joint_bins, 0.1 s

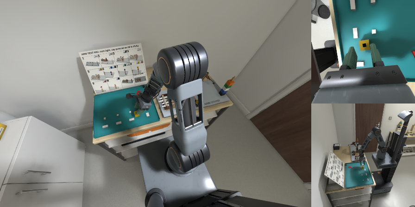R joints -6 23 128 53 41 -133, 399 137 69, -4 53 -85, 100 8 1, 37. Torso joints 466. Base. Camera 8 145 682, 54 -17 -82, -30 -95 0

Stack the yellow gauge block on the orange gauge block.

128 134 127 133 125 121 101 128 128 128 128
